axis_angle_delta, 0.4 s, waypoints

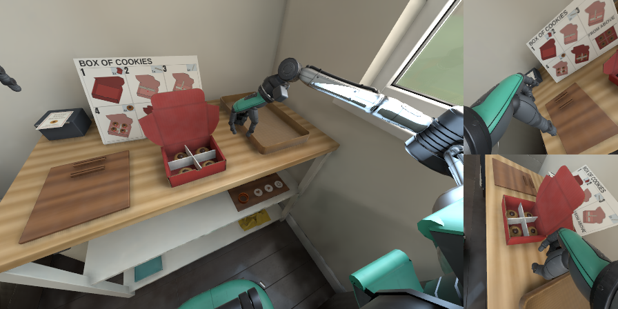R 525 -219 119, -5 3 -100, 56 83 0, 18, tips 15 24 124, 15 70 126, 7 43 74, -10 40 66, -22 39 60. L 543 278 284, 1 -1 -100, -100 0 -1, 72, tips 15 12 123, 15 -106 124, 6 -44 74, -10 -40 66, -21 -39 59. Base. Camera 143 -30 431, 65 -27 -70, -34 -94 5

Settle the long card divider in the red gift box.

right position: 0.3 3.1 -0.7; rotation: -0.01 -0.13 -0.99 17.2; gripper: 1.3; thumb: 0.0 0.3 0.0; index: 0.0 -0.4 0.0; middle: -0.1 0.0 0.0; ring: 0.0 0.0 -0.1; little: 0.1 0.0 0.0
left position: 0.0 0.0 0.0; gripper: 7.2; thumb: 0.0 0.0 0.0; index: 0.0 0.0 0.0; middle: 0.0 0.0 0.1; ring: 0.0 0.0 0.0; little: 0.0 0.0 0.0
base: 0.0 0.0 0.0
